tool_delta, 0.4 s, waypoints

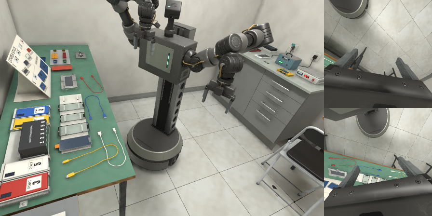R -53 399 1063, 0 100 0, 81 0 -59, 110. L 324 492 726, 0 100 0, 81 0 -59, 110. Base. Camera 765, 8 60 80, 99 -14 0

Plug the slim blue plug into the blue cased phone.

R499499500500500500500 L499499500500500500500 B554502536
